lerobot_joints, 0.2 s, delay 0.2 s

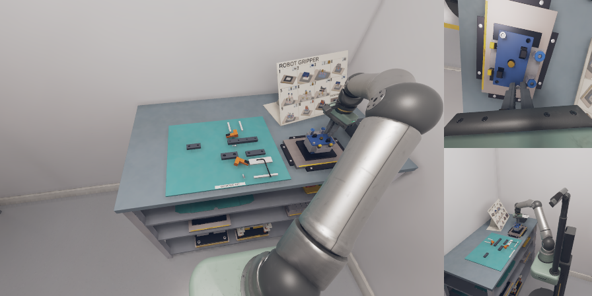R joints 51 44 19 74 -14 64 -137, 515 -404 99, 0 0 -100, 96 27 0, 8. Torso joints 531. Base. Head -9 49. Camera 10 138 660, 65 -10 -75, -15 -99 0
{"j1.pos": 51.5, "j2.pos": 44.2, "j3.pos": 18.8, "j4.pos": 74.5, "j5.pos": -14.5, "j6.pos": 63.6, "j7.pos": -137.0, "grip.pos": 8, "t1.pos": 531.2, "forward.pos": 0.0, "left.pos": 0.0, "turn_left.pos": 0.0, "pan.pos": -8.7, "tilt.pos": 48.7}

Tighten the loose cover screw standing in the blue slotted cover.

{"j1.pos": 45.0, "j2.pos": 43.2, "j3.pos": 7.6, "j4.pos": 74.5, "j5.pos": -5.8, "j6.pos": 62.5, "j7.pos": -92.8, "grip.pos": 0, "t1.pos": 531.2, "forward.pos": 0.0, "left.pos": 0.1, "turn_left.pos": 0.0, "pan.pos": -8.8, "tilt.pos": 48.7}
